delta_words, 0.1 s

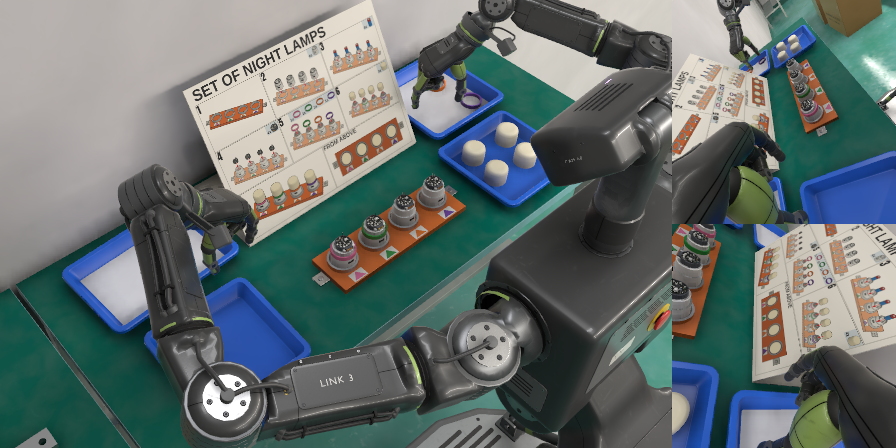R 204 1021 1243, 1 100 0, -97 1 -24, 50, tips 15 3 125, 15 91 126, 6 43 74, -10 40 66, -21 39 60. L -153 935 780, 1 100 -1, -62 0 -78, 40, tips 15 -9 124, 15 -84 125, 7 -43 74, -10 -40 66, -22 -39 59. Base. Camera 1106, 0 75 67, 100 0 0

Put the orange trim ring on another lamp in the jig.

R right 5 down 5 away 51 cw 10 open 1t500500500i500499500m500500499r500500500l500500500 L right 0 close 1t500500500i500500500m500500500r500500500l500500500 B500500500
